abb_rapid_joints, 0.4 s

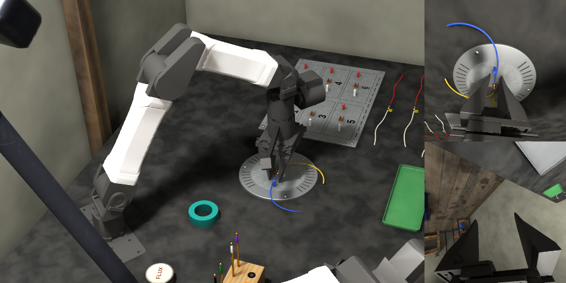R joints -9 -40 139 37 82 5, 300 -307 123, 70 4 -72, 11 98 16, 75. L joints 8 30 90 57 92 41, 428 227 19, 6 3 -100, -55 84 -1, 20. Camera -276 -746 1017, 39 70 -60, 85 -53 -5
T_ROB_R: MoveAbsJ [-8.5,-39.5,138.7,37.3,81.7,4.7], vmax, fine, tool0;
T_ROB_R: g_MoveTo 75.0;
T_ROB_L: MoveAbsJ [7.7,29.8,89.6,57.4,92.1,40.9], vmax, fine, tool0;
T_ROB_L: g_MoveTo 20.0;

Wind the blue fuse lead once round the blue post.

T_ROB_L: MoveAbsJ [7.7,29.8,89.5,58.5,92.1,40.9], vmax, fine, tool0;
T_ROB_L: g_MoveTo 19.9;
